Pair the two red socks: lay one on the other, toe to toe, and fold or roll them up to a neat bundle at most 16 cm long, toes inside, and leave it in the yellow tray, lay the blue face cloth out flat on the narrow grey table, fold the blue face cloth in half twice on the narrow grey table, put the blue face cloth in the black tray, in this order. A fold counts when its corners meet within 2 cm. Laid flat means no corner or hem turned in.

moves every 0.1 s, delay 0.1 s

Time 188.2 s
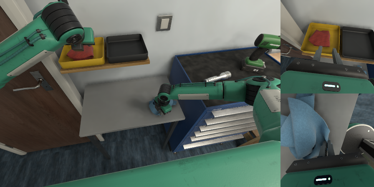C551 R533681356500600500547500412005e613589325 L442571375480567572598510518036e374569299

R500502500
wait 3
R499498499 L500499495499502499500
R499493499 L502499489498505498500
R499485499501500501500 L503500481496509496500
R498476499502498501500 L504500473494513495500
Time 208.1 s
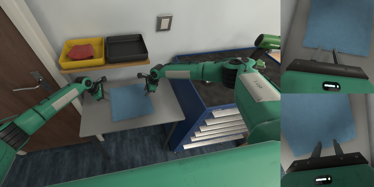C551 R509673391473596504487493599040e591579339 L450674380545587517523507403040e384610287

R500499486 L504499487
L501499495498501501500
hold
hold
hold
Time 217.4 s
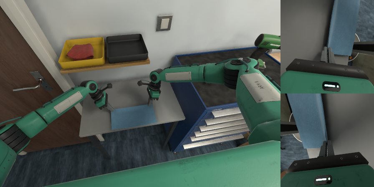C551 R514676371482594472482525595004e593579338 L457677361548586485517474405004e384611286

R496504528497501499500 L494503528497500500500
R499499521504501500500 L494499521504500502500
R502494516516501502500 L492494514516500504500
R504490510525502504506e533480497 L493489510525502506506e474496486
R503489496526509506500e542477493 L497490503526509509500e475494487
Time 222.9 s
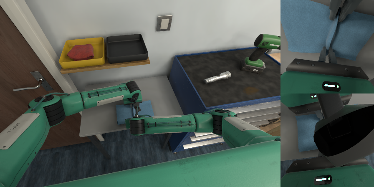C551 R491680345489581557598500519008e590625312 L489681369497599515402500481010e416600311

R503479491499495500500 L498478488498495499500
R503467486499491500500 L496467482497491499500
R505460480498485499500e518479512 L493460476495485498500
R506457476497480498500e523473514 L490457470493480497500
R506459475497475498500e526470513 L488459465491475496500
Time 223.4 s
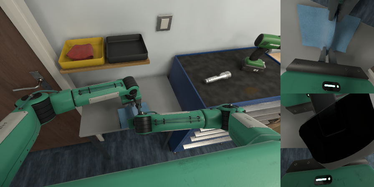C551 R494665338481583552594499535007e596620314 L487666360498600510406501465009e408596310

R507462474497471498500e528467512 L487461461490471494500
R506469473497468498500e528465510 L486468456490468492500
R505475473497465497500 L486474452491466491500
R504482474496464496500 L486481449491464490500
R503487475496463496500 L487486449491464489500
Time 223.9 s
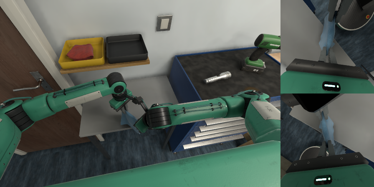C551 R497648324461587531560499580007e609603320 L480649338510599496440503420009e392597302

R501494478496463496500 L488493450493464488500
R499500480497464496500 L491499452494464487500
R497507483496465497500 L493506455495465487500
R496514485496469497500e489486514 L494512460495470488500
R497523490496478497500 L496523471495478492500e482514461
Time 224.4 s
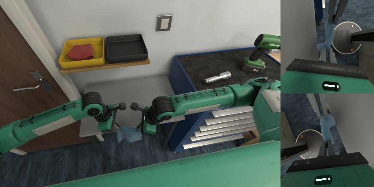C551 R498648314458591498499502600007e613590325 L475649314535594499501499400009e373607278

R499531495496487498500 L498531485495487495500
R500536503495493499500 L498535498496494497500
R500535511496498499500 L498535509497498499500
R497528522497500499500 L496528522498500500500
R495519531 L494518532499500500500
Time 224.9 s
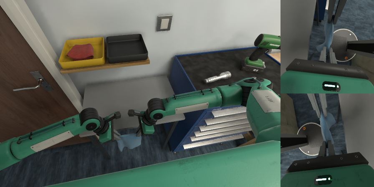C551 R496665315462591484482510598007e608593327 L474666311542591499518490402009e369613265

R494512540 L492511541
R493509545 L491508545500500500500
R492506547 L491505546
R493504547e482497510 L491503547
R493504546499500499500e479498510 L491503547500500500500
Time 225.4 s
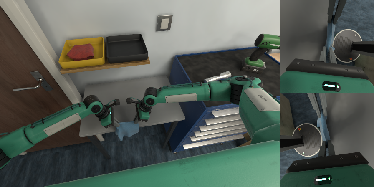C551 R492671338462591483482511598007e601593330 L470671334542591497517489402009e375613273

R493505546e477501509 L491505547499500500500
R493507545498500499500e474504508 L491507545497500500500
R493509543497500499500e471506507 L492508543497499500500
R494510539e471507506 L492508540498499500500
R495510534 L493509534
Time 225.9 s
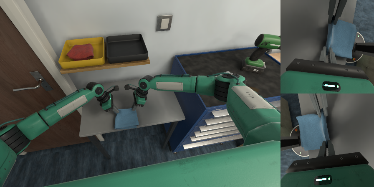C551 R488675362462590479482515597007e589594334 L466675358543590494518485403009e385612285

R496509526 L495508526501500501500
R498507518501500500511 L496506517502500501510
R499505512 L497504512
R499503509502500500527 L498502509501500500525
R499501508 L499500509501500500500
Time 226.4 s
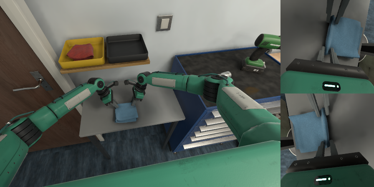C551 R486679374462590479482515597028e579597335 L463679369543590494517485403029e393611292

R499499508502500500500 L498498509502500501500
R500493508505500501500 L497492508506500501500
R504487506509500502506 L497486505509500502500
R511482498511501504500 L500481503510500501500
R518480488511501507515e542489493 L506479501509500500504
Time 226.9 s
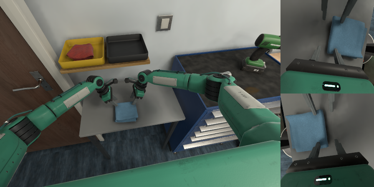C551 R487676377460591488482505598050e581596335 L462675373541591502517495402044e392610292

R524486475507500510500e549495485 L514484499504500500500
R525493463501499513520e550505477 L521489498499500499500
R520501456496499515500e543513473 L523494497496500498500
R513504456494500515505 L520497497496500497500
R507505465494500511500 L515498497497500498500
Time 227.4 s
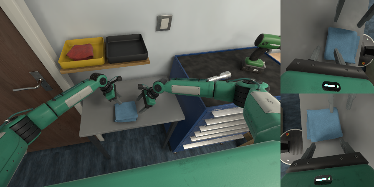C551 R497672361442581493482496598090e606595326 L470670373543590504518496402048e392609293

R504504475495499507500 L510499497497500499500
R501501487497499504500
L501499499
L500499499
hold
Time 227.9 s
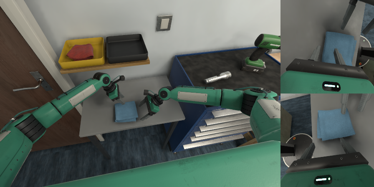C551 R499673353434574488482500598090e613599319 L474669373544590501517493402048e396610295

L500499498501500500497
L503498492503503500500
L507498483507506500493e491501494
L513499472512510500500
L516499464515514501494
L518501461516515502500
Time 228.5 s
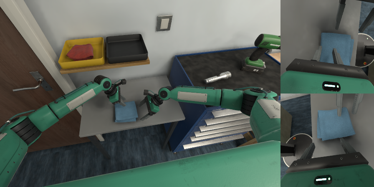C551 R499673353434574488482500598090e613600319 L477669366544589507509503400038e391611292

L518504464516515502494
L517508465515514501500
L516509469514513501500
L512508475511510501500
L508505482508507501500
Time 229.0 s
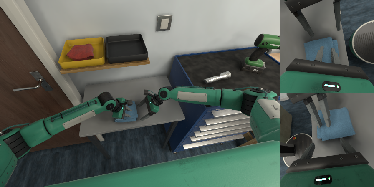C551 R499673353434574488482500598090e613600320 L487672348545587521483531406026e385616283

L503502491
L501500497501501500500
L500499499
hold
L500500499
L500503499
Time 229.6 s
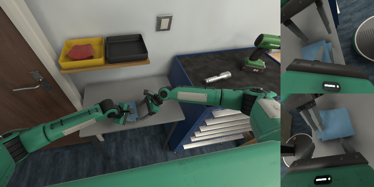C551 R499673353434574488482500598090e613600320 L489674344545586524477538410026e385617280

L500507500
L499510500
L499510500
L499508500
L500505499501500500497
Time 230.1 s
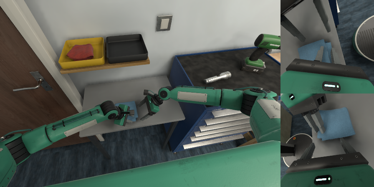C551 R499673353434574488482500598090e613600320 L489678344545586524477537410026e386619280

L500502499
hold
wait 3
L500500498501500500496
L499500497502500499490
L499501497503500499500
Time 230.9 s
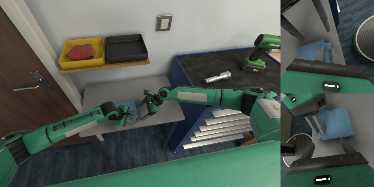C551 R499673353434574488482500598090e613600320 L489679344545586525477538411020e386619279

L499501497504500499497
L499501496504500499500
L499500496503500499500
hold
L500500499501500500500
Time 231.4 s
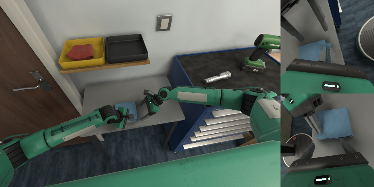C551 R499673353434574488482500598090e613600320 L488680343547583530477544413010e384620276

hold
hold
L499497498
L497494497500500500505
L497489497501500500500
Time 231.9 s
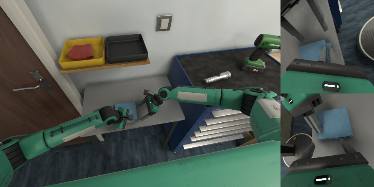C551 R499673353434574488482500598090e613600320 L488679343547583531477545414010e384621276

L498486497502500500508
L501487499503500499500
L503490500503500499500
L503494500
hold
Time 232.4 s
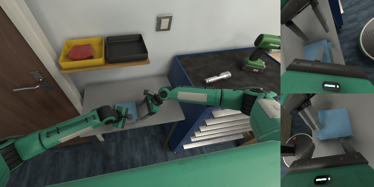C551 R499673353434574488482500598090e613600320 L488674342548581534478548415024e382619275

hold
hold
L498501499500508500500
L496503498501515499500
L495505499501519499500
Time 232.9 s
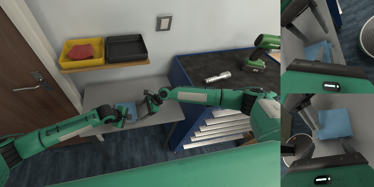C551 R499673353434574488482500598090e613600320 L488674342550581531472549417024e381618276

L495507499501519499500
L496508499501513499500
L498510498
L499507498500501500500
L500504498
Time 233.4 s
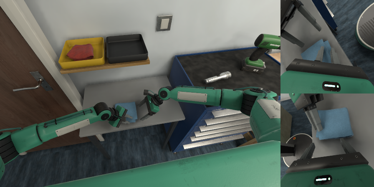C551 R499673353434574488482500598090e613600320 L486678342557580520455550426023e379613279

L500502499
hold
hold
L500502498501500500496
L499502497502500499490
L499502497503500499500
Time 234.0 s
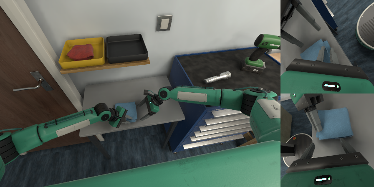C551 R499673353434574488482500598090e613600320 L486679342557580521455551427013e379613279

L499501497503500499497
L499501497503500498500
L499501497502500498500
L499501497501500499500
hold
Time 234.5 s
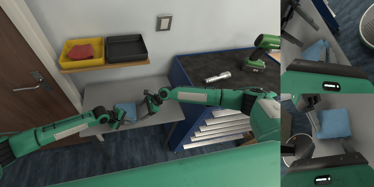C551 R499673353434574488482500598090e613600320 L486680341559577524456556429010e378615276

hold
L498498498
L495495497500500500503
L493490497498497501500
L493486499494494502507
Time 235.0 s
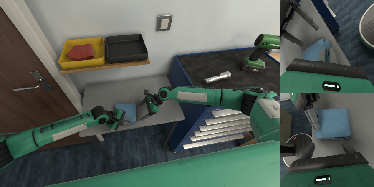C551 R499673353434574488482500598090e613600320 L484678340559577524457556429013e376614275

L495484503487487503500
L497485507481480504504e508494517
L499487507481480504500
L499490505485485503500
L500494502492492502500
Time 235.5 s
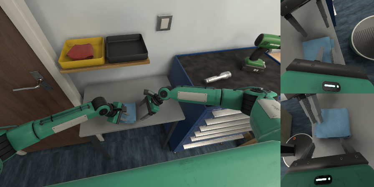C551 R499673353434574488482500598090e613599320 L482671343549586517477532408024e378611280

hold
hold
hold
R500498498496505500492 L498499502499499500503
R500495497491511499472 L495498505497497501508
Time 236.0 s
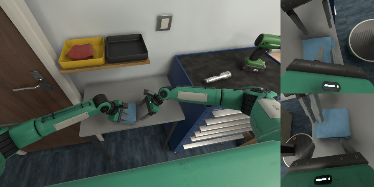C551 R499673353434574488483501598090e613599320 L482670343547587515481527406024e379611282

R501492495484519498500 L493496509495495501500
R500491494479525498482e504494500 L491496513494493502505
R498492493476528498500e503494501 L491496515493492502500
R495495492475529498491e502496501 L492497516492493501504
R493498491475530498500e499500501 L493498518492493501500
